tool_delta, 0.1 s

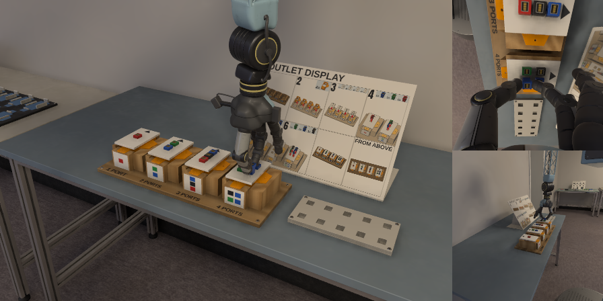R 66 468 858, 2 100 5, 49 -5 87, 16, tips 0 -22 176, 30 95 176, 0 17 178, -30 95 176. Camera 577, 1 46 89, 100 -1 0

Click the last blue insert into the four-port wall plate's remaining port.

R500500500500500500501t500499500i500500500m500500499r500500500
